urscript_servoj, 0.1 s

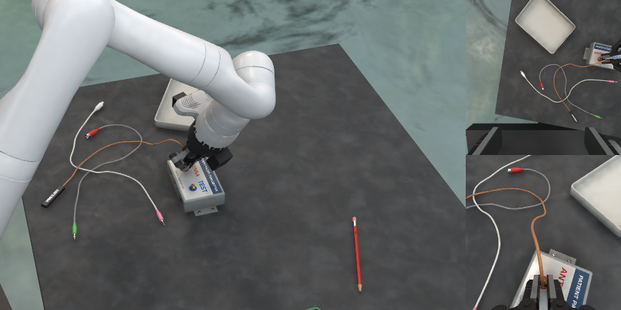R joints 12 38 19 88 -43 72 -55, 544 -176 911, -10 49 -87, 98 19 -1, 8. L joints 32 27 -8 47 4 106 142, 458 39 1180, 0 0 -100, 0 -100 0, 85. Camera 37 -1129 1903, 40 63 -67, 86 -51 4
servoj([0.2048, 0.6699, 0.3309, 1.5291, -0.7500, 1.2488, -0.9602]) # right
rq_move(232) # right
servoj([0.5608, 0.4767, -0.1468, 0.8118, 0.0707, 1.8545, 2.4699]) # left
rq_move(0) # left

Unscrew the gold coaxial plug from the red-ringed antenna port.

servoj([0.1852, 0.7329, 0.2890, 1.3943, -0.6705, 1.3659, -0.8443]) # right
rq_move(240) # right
servoj([0.5605, 0.4774, -0.1469, 0.8105, 0.0700, 1.8561, 2.4699]) # left
